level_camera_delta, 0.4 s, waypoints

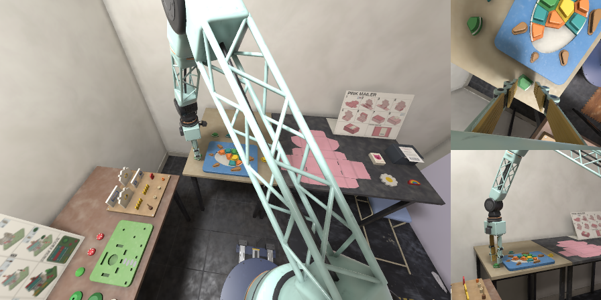R -176 765 640, 2 100 0, 27 -1 -96, 50. Base. Camera 1582, 0 76 65, 100 0 0

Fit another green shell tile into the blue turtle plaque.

R495501500501503502500 B500500500
